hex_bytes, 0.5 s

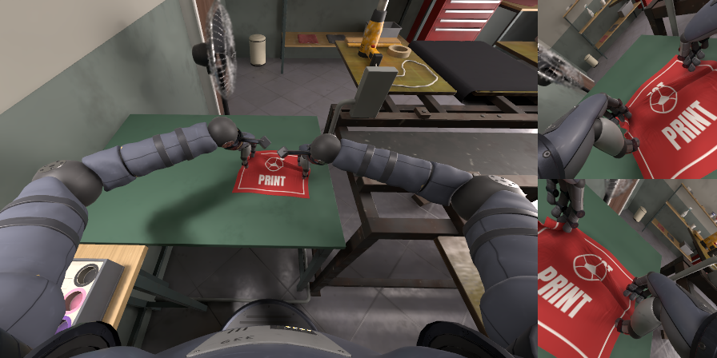R 120 532 459, 0 100 0, -3 0 100, 44, tips 15 17 124, 21 76 126, 4 76 125, -12 77 122, -27 78 109. L -71 506 484, 0 100 -1, -26 0 -97, 40, tips 15 -19 125, 21 -74 126, 4 -75 125, -12 -75 122, -28 -77 110. Base. Head 0 52. Camera 556, 0 79 62, 100 0 0

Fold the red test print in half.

8027FA87D8008008008BD80A80D8008008008008008008008008008008008008008008008008008008009568008008008018067F3800800800800800800800800800800800800800800
